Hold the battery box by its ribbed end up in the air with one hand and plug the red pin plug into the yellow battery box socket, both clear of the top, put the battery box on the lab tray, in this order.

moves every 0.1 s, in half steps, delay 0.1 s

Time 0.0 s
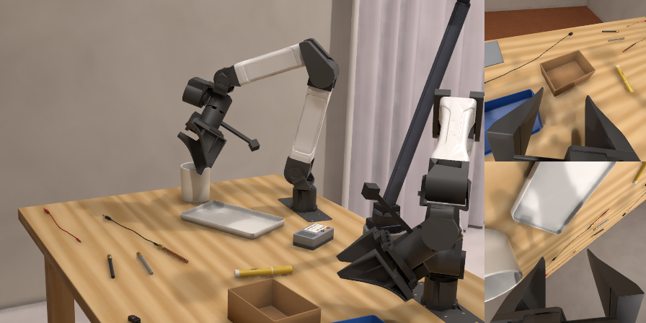C515 R478633724461568438535448422075 L544631564423564507511502599075

hold
R493496497497504493500 L494498509494510501500
R481492490495512485500 L487496524484526499500
R468486484491520474500 L480494541471544501500
R457484480488528465491 L477496555461560501500
R446484472486534457500 L478496563455572504500
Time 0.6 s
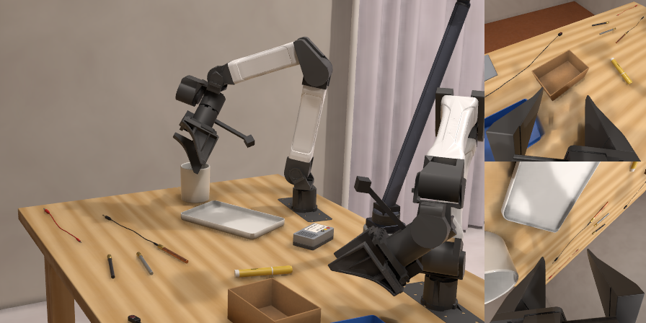C515 R474631722463569438522442422073 L542631569425565514529514595075

R440484464485540450493 L477498569450578505500
R433486457486542446500 L480500572449582509500
R429490454486544446492 L487502571451582511500
R428496452487544449500 L493504568455582514500
R426502447489546449491 L498504567454584516500
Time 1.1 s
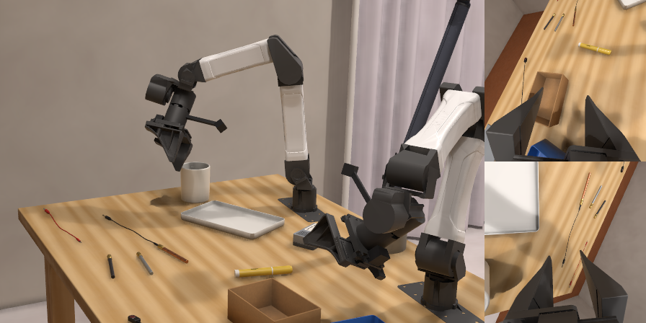C515 R459627713472574439473433431051 L537630585435569533574547547075

R425508445493544452500 L502504564455586520500
R429512446495544452492 L505504560457584522500
R431518444494544454500 L506508556459584523500
R434522443496544457494 L506510552461584525500
R436528441498544459500 L507510550464586528500
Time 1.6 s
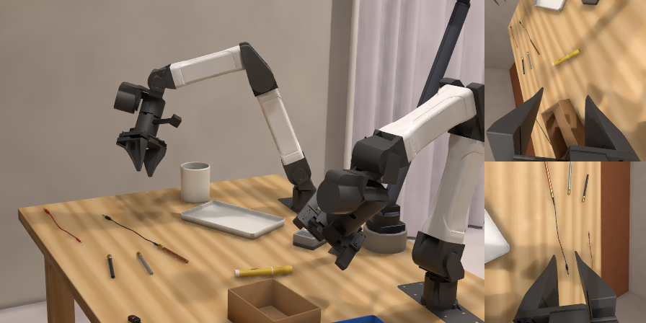C515 R442629700480579443428448453028 L537631600451573548571565474075

R440530442498544459500 L506510546466586528500
R442536442500542459500 L504510543468586529500
R442542442499542461500 L504510542470586531500
R445546445500540465500 L504510542473586534500
R450546450500536469500 L502510541475586534500
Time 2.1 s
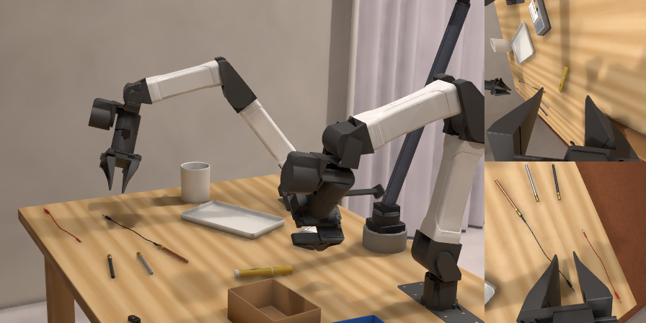C515 R428637686487584447405474483028 L539633610470576557516563424075

R455546457499532471500 L498510542477588534500
R462546462499528475500 L496508542479588535500
R469544470500522480500 L496508544483590535500
R474540477499518484500 L495506546485590536500
R479534482499514486500 L495506550487590536500
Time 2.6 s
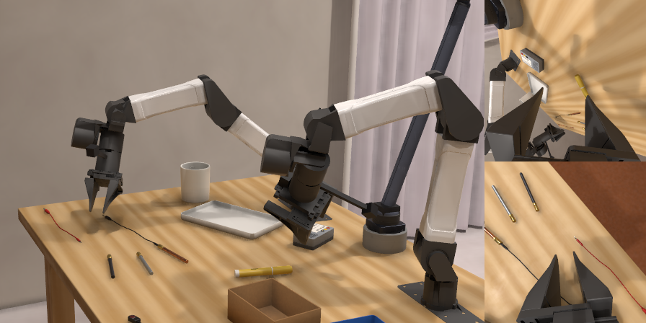C515 R418646677491585448400493505028 L538635621489580559444545430075

R485530485498512487500 L494504554489588537500
R490522490 L497504560491588535500
R495512493499504496500 L498504565493590535500
L500504567496590534500
L501502571498590534500
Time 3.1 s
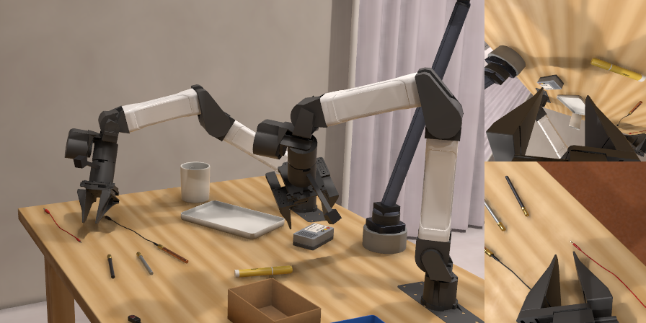C515 R415651675493585448401499512028 L537635635507583555402518487075

L505504580502590533500
L509506593506590532500
L512514600508576524500
L512520600510556514500
L509528591509536504500
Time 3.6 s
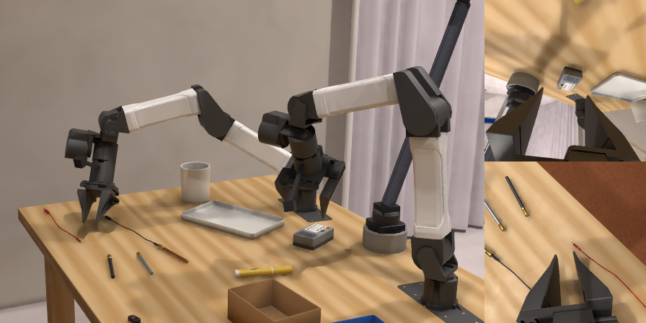C515 R415651675493585448401499512028 L539637656523585548414494551075

L504532578511518496500
L500532563510506492500
L501528549508500489500
L500520533504498491500
L501512516
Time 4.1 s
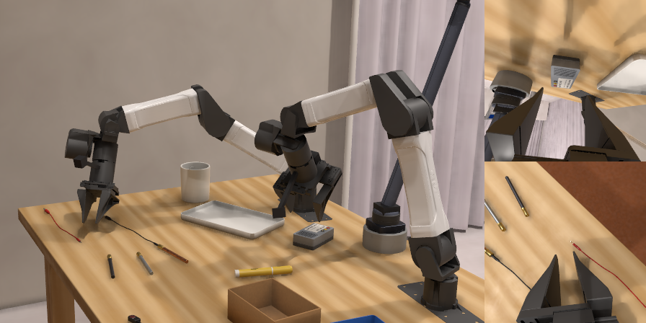C515 R415651675493585448401499512028 L540644671532580551420493560075

L500504508
hold
hold
R498504498498500498504 L501502504
R485514491498502498500 L506516503499498496500
R474528485 L509534504495498495500
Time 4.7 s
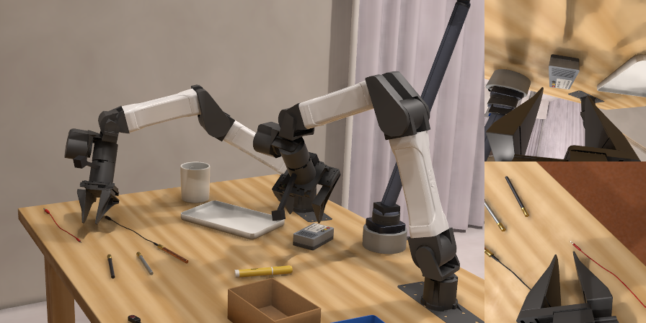C515 R415651675493585448401499512028 L540645672532580551420494560075

R470538484500504498500 L513546505493498495500
R478542490500504498500 L513550507495500495500
R485538493 L509550506
R490534498 L507550507
R492522499 L505542507
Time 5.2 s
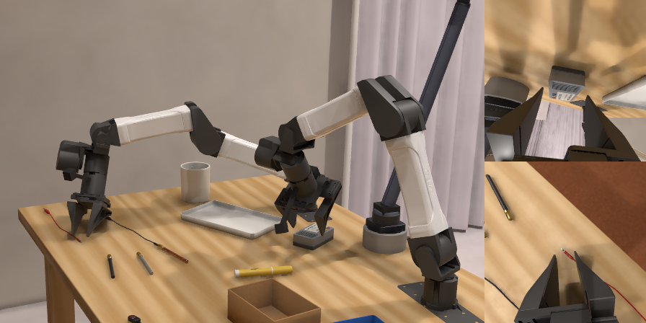C515 R410659672493585448401501514032 L542654673535580548420499560075

L505532505
L504520503
hold
hold
R496510501502502500468 L500502500498500500460
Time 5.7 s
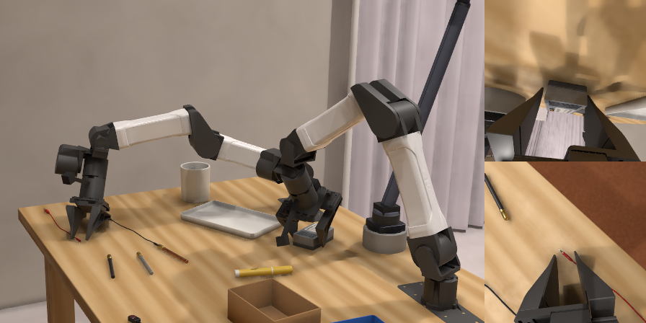C515 R409660672494585447401501514032 L543661674535580548420499560075

L500502500498498500460
L500502500498498500460
L500502500498498500490
L500502500500500500490
L500502500500500500490
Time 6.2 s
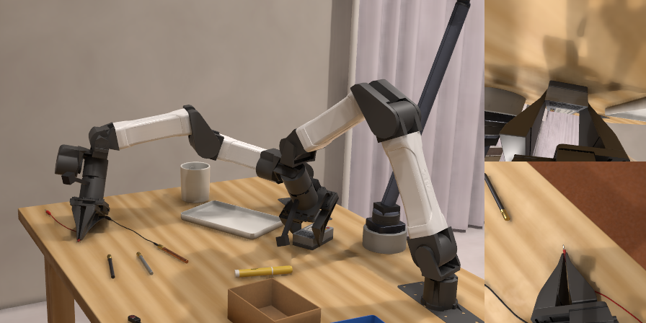C515 R409660672494584447401501514004 L543661674535580548420500560056

R496510501502502500500
hold
hold
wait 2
R505486505502500500500 L498492498
R511460506499498504500 L496480497
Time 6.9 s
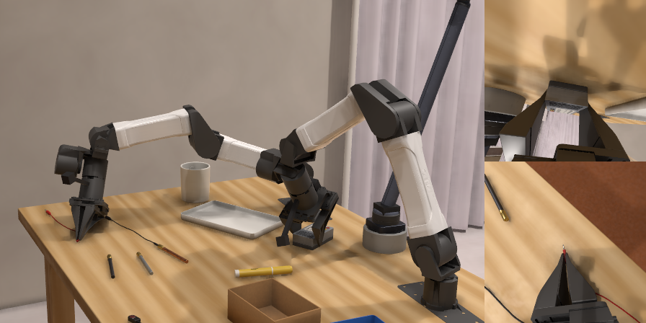C515 R409660672493584446401500514004 L543661674535580548420499560056

R519424510499488516500 L493466497
R521398508499476528500 L486458497500498502500
R525388509500462541500 L479456494502490500500
R531388510503454547500 L473456491506480499500
R537394511506450552500 L466458487508472500500
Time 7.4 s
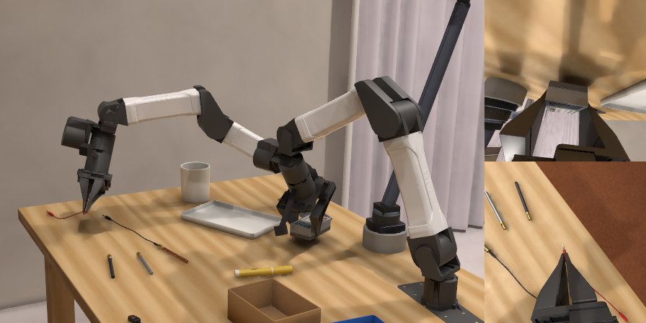C515 R413641674486582445402480496004 L540654672533581549417500556056

R540400514508450554500 L460460486510468500500
R539406520510450555500 L452466485511466498500
R539410522514450558500 L448474482511464498500
R541418522516450556500 L446482482511464498500
R547426523516450554500 L444486481513466498500
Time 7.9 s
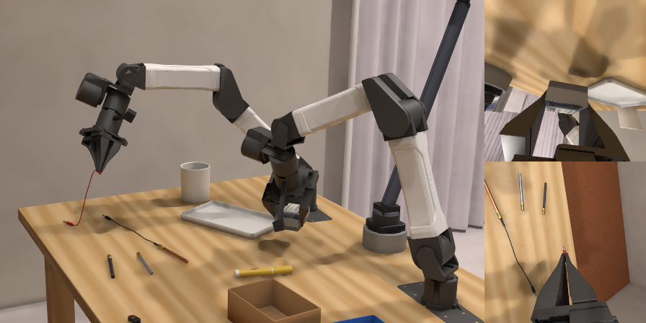C515 R422618677473577443429444457004 L529647667519578560405498532056

R551434522517448552500 L444490481513466498500
R555444521517446550500 L446492484512468500500
R560454515517444548500 L450492484512470500500
R565462510516442546500 L452490487510472500500
R568470507516440544500 L457490490510474500500
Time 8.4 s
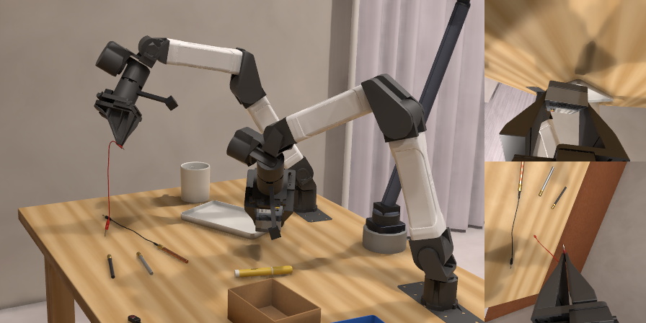C515 R434605682467573440481433429004 L517646662502574567400497506056

R570476505515438541500 L459490488510476500500
R568480505515438541500 L461492489508478501500
R566482506514438543500 L465492489508480501500
R564484506512438545500 L469494490506484501500
R562488506510438543500 L473494491506486501500
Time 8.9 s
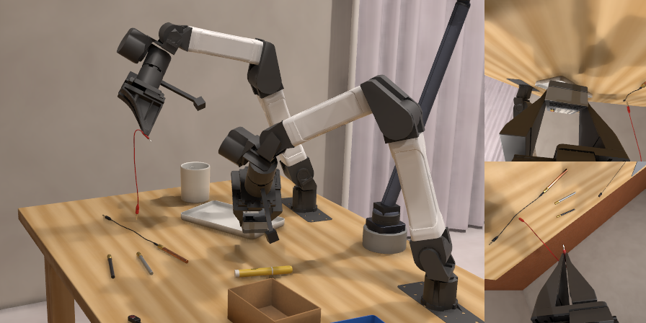C515 R449600683473570434540446426004 L509646659490571570401498487056

R565496502511436541500 L475494493506488501500
R566506496509436538500 L478496498506490503500
R569518489508434534500 L484496499504492503500
R572528483507432530500
R577540478505428525500
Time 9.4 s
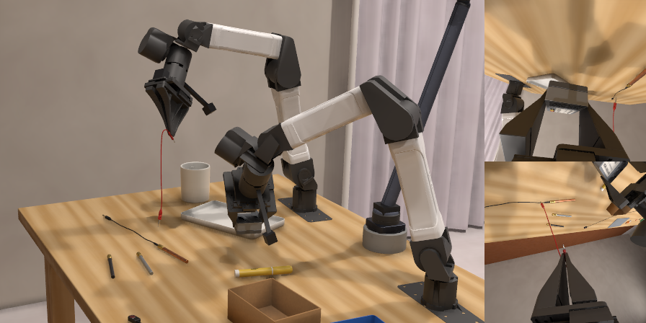C515 R464602682487569429585472456004 L505645657484569570402499479056

R580548474504426523500
R584552473500426520500
R590552474497426518500
R592550475493428515500
R590550476492432513500
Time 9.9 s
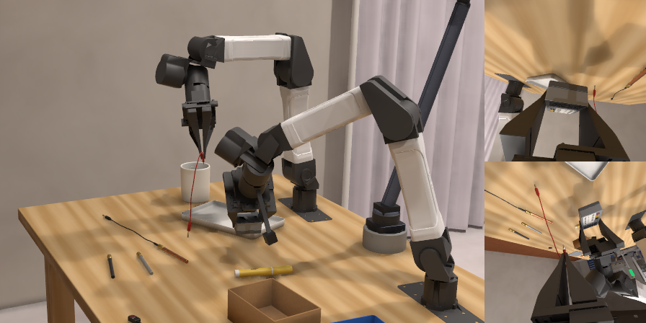C515 R483613677517571431599489513004 L505645657484569570402499479056

R579544478492440509500
R569538478493446505500
R557528480494458501500
R544522482496470497500
R529512487498482498500
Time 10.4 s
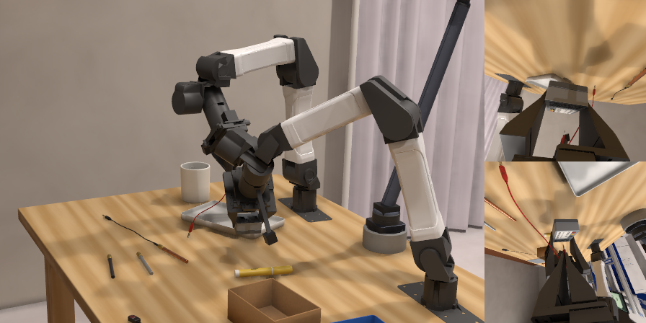C515 R499623672541569440584496553004 L505645657484569570402499479056

hold
hold
hold
hold
hold
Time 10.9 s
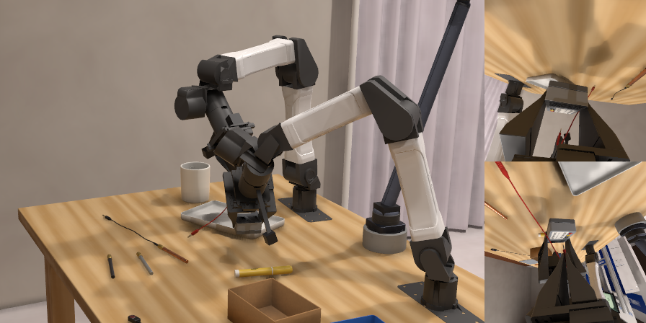C515 R501624671544569442582496558004 L505645657484569570402499479056

hold
hold
hold
hold
hold
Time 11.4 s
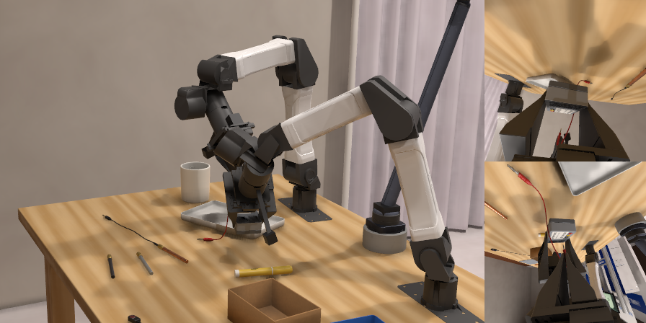C515 R501624671544569442582496558004 L505645657484569570402499479056

R514508490498500491500
R526516481497500485500
R530520473497502481500
R528520473497504481500
R525520476497504481500
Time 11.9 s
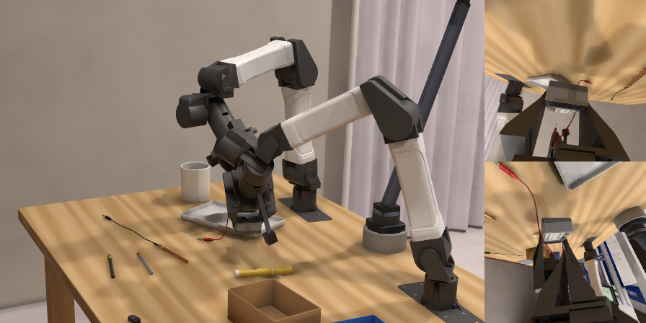C515 R505626667550564441581490557004 L505645657484569570402499479056

R522516482499502486500
R514512488500502490500
R510508492
R505506495
R503502496498500498500
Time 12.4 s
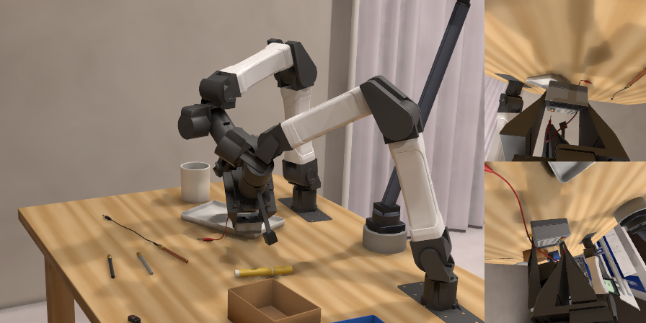C515 R509630664554560440581483556004 L505645657484569570402499479056

hold
hold
hold
R502504498496500497500
R500510500495500495500
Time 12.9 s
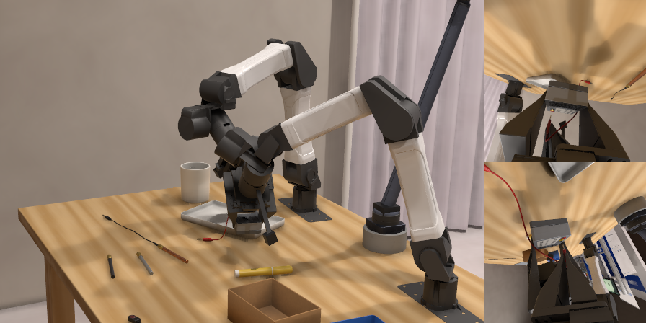C515 R509630664554559440581483556004 L505645657484569570402499479056

R500514502497500495500 L495494505504500503500
R498514502500500500500 L493492507
R498508500 L493492507
R498506502 L493490507506500503500
hold
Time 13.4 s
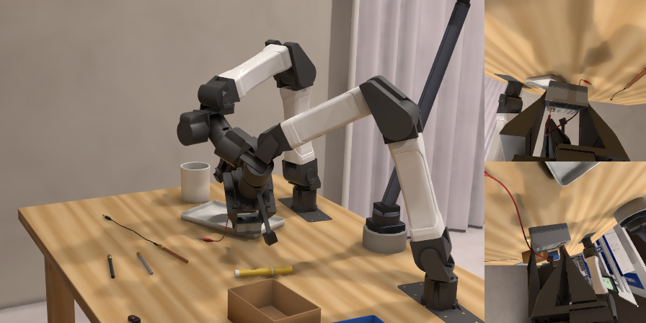C515 R509632665555558439581482556004 L505645657484570570402499479056

hold
hold
R500500500500500500500 L495490507506502503500
R500496498498500500500 L495492505504502503500
R496492497
R494492499
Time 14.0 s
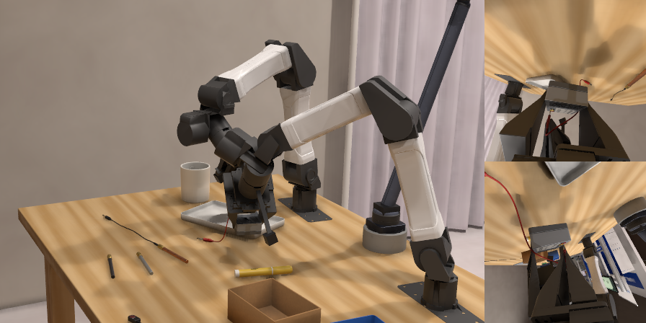C515 R509632665555557439581482556004 L505645657484570570402499479056

R496498499
R498504500
R498506502500500500500 L495492507
R498508502502500500500 L494490509506502503500
R498506502 L494490509
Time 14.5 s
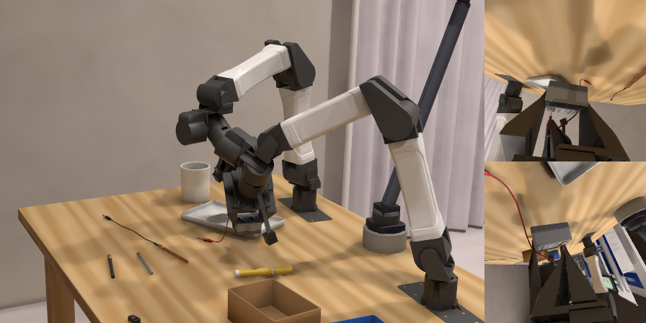C515 R508632665555557439581483556004 L505645657484570570402499479056

hold
R498506502
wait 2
R498500500 L495492507
R500496498500498500500 L495494505504500503500
R498496498
R496498497
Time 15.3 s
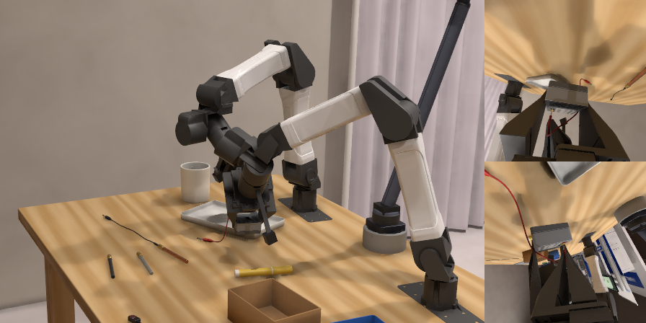C515 R508631665555557439581482556004 L505645657484570570402499479056

R496502497
R498506500 L497494507
R500508502500500502500 L497492507506502503500
R499508504502500502500 L495490507
L494490509
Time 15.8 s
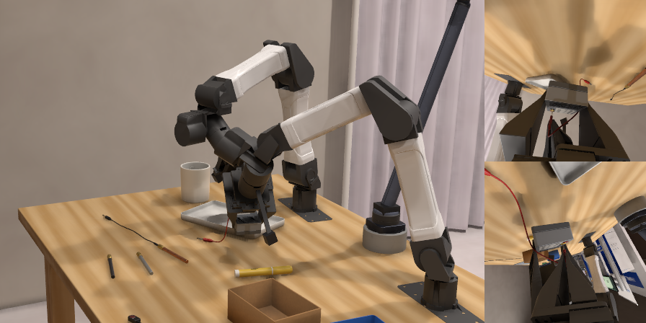C515 R508632664555557439581482556004 L505645657484570570402499479056

R498504502
hold
hold
R495504503496500501500 L494488511507502505500
R495506505491500502500
R495506507486498501500 L492486511
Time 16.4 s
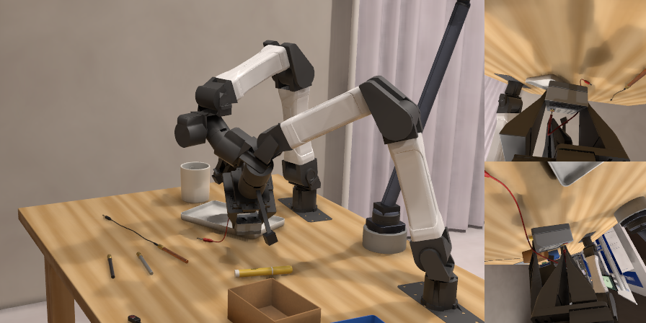C515 R508632665555556438581483556004 L505645657484570570402499479056

R495506507484498501500 L492484513
R495508507486500501500 L492482513509502506500
R497510507489500502500
hold
R497508506500498502500
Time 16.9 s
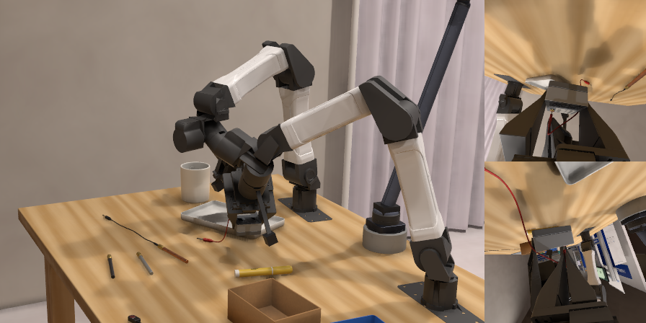C515 R508633665556547432581489558004 L505646657484569570402499479056

hold
hold
R494514509503498505500 L490478519511504506500
R493522513505498507500 L488474520513504507500
R491530517506498509500 L485470524517504509500
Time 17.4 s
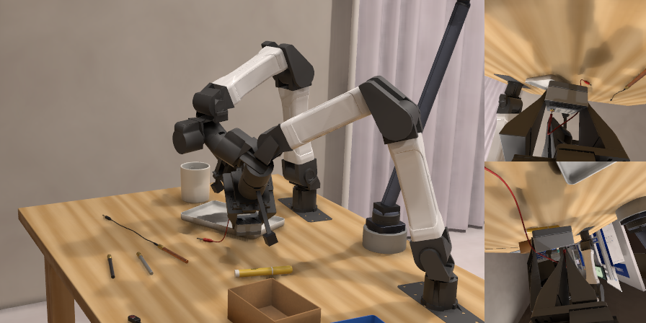C515 R507633665556545431580490559004 L505646657484569570402499479056

R490536521510498510500 L487464528519506510500
R488538522516496511500 L482460531520506512500
R487540526520496514500 L481456535522508512500
R485538526520496514500 L481456535522508512500
R485540526 L481454537524508513500
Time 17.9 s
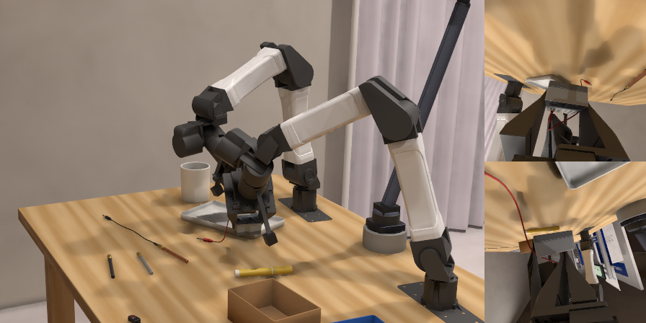C515 R507635666556545430580491559004 L505645657484569571402499479056

R487540526522496514500
R487538524520496514500
R490526519514498511500 L485464528519506510500
R494514511509498506500 L490474521513504508500
R497504504502498502500 L493482515509504506500
R503496496498500500500 L495490505504502503500
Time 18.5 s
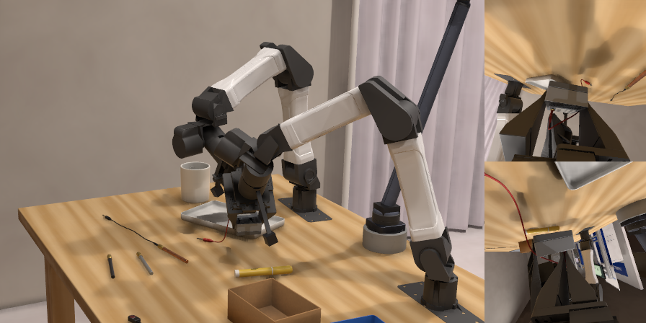C515 R507635666556544430580491559004 L505645657484569570402499479056

R503492494496500499500 L498496502502500502500
R503490494494502497500 L498498502502500502500
R501496496498500500500 L497494506504500503500
R498500500500500502500 L495490507505502505500
L493490507
hold
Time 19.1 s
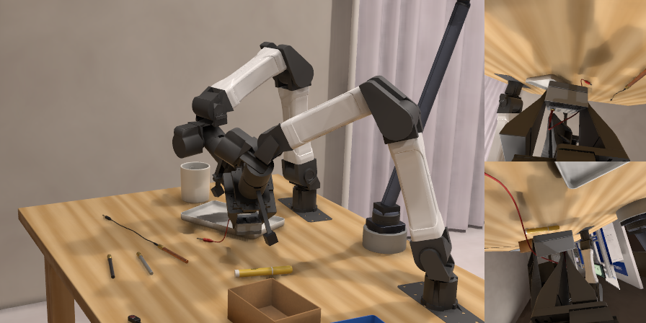C515 R508634666557543430580491559004 L505645657484569570402499479056

hold
R500498498498500500511 L495492505504502503500
R501496496498500500524 L495494503
L497494506504500503500
L497494506
hold
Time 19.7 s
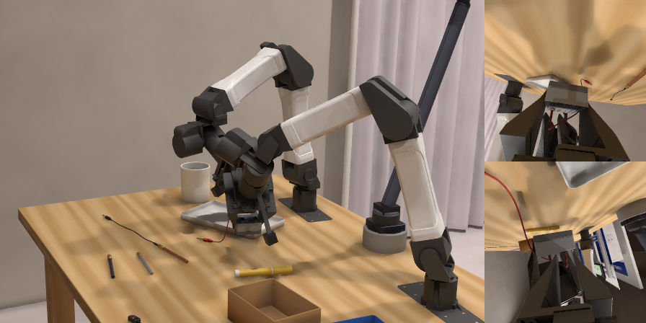C515 R508634666557543430580491559028 L505646657484569570402499479056

R496496501
R481488515
R460482527500502500503
R431478530507512505500
R412480522518524514513 L497492507502500502500
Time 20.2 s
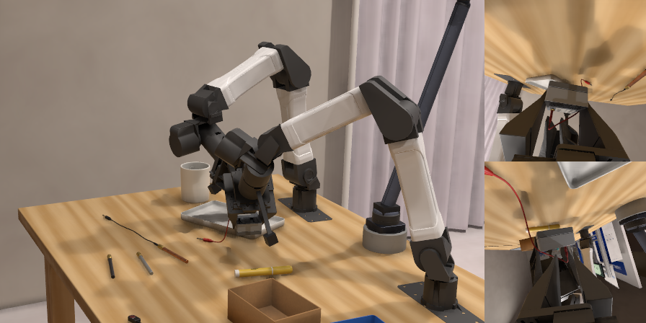C515 R504632668556543429581492559029 L505646657484569570402499478056

R400484512525532521500 L497496526500492502500
R398490503527536521509 L498500544498482500500
R403490496525534521500 L501504571494472499500
R414490494523530517506 L506510589493464497500
R427492496520526514500 L509514605491458496500
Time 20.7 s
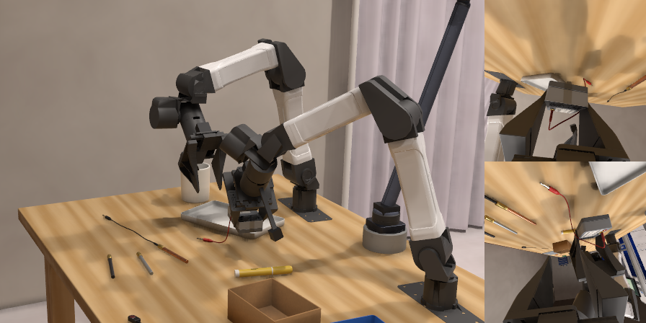C515 R483628670532561427593496537051 L506647664478572566405500469056

R442494497516520511500 L509516614491456496500
R464498497511512508500 L509514612490458498500
R482500499506506503500 L509514605492464499500
L508522587496476499500
L505530570
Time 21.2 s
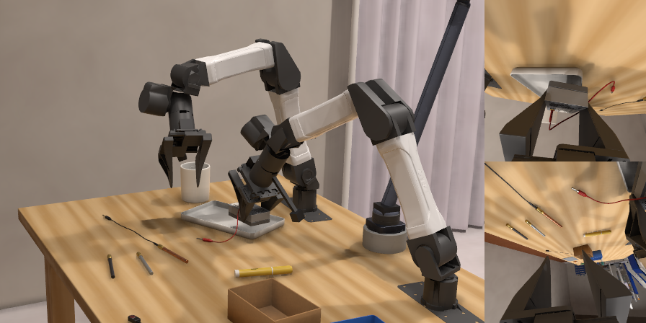C515 R471627669517570431597500524057 L509651687462579549420499440056

L502536551
L499536538
L497532526
L497526516
hold
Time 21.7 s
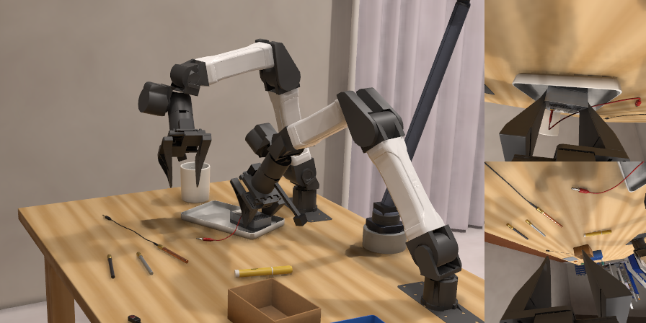C515 R471627669517570431597500524057 L510659699461579547423499437056

hold
hold
hold
hold
hold
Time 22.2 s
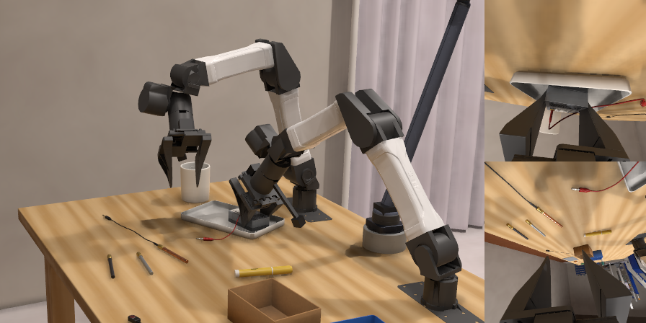C515 R471627669517570431597500524057 L510659700460578548423499437056

hold
hold
hold
L503508496496500499519
L500504498498500500500
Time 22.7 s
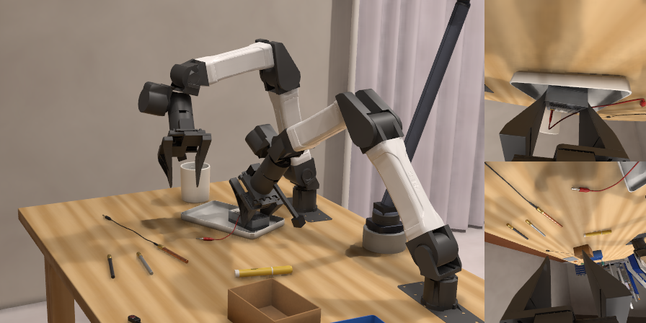C515 R471627669517570431597500524057 L510659700460578548423499437056

L500502500
L502500498
L508482489
L516460481
L529438465496500497500
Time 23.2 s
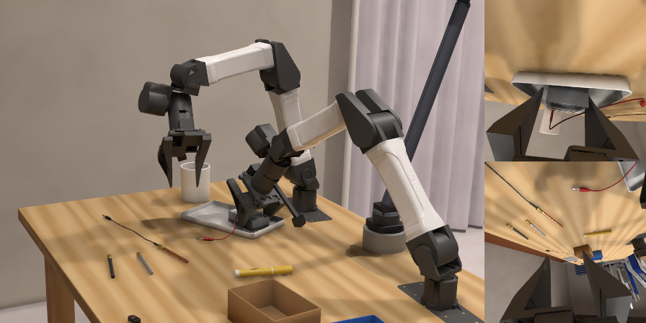C515 R471627669517570431597500524057 L510658700460578548423499437075

L540430451493498495500
L545434445490498490500
L545442445488498488500
L542452451488498490500
L534460460491498492500
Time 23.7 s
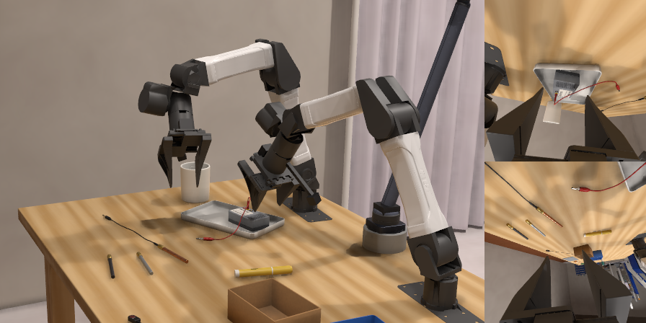C515 R471627669517570431597500524057 L518644690464583543423500436075

L521474475495498495500
hold
hold
hold
hold
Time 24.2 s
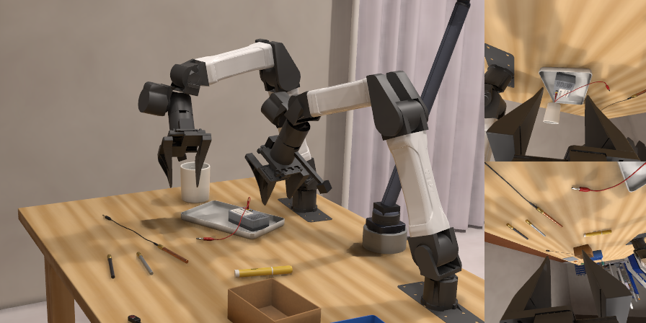C515 R471627669517570431597500524057 L523639685467586540423500436075

hold
hold
hold
hold
hold
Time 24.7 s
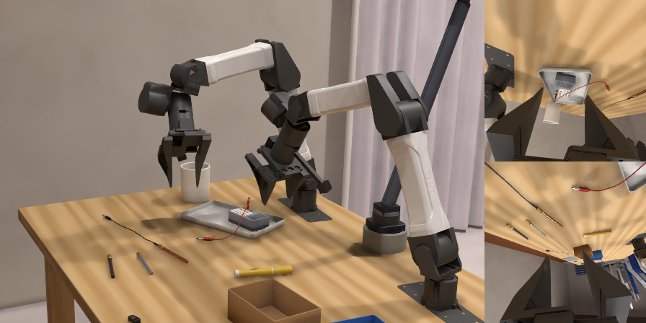C515 R471627669517570431597500524057 L523639685467586540423500436075

hold
hold
hold
hold
hold
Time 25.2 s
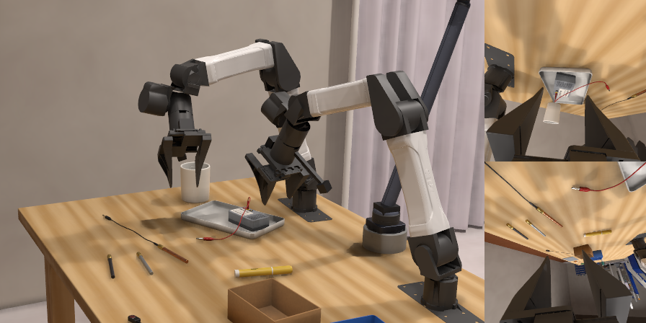C515 R471627669517570431597500524057 L523639685467586540423500436075

hold
hold
hold
hold
hold
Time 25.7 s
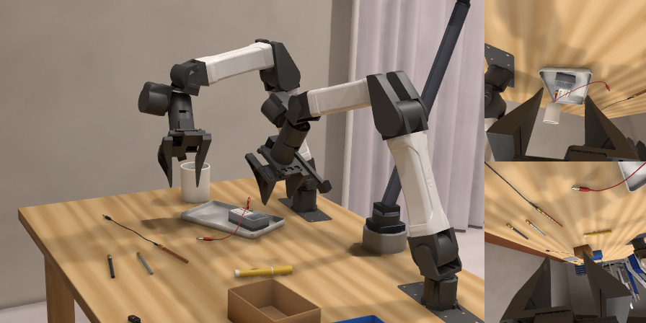C515 R471627669517570431597500524057 L523639685467586540423500436075

done
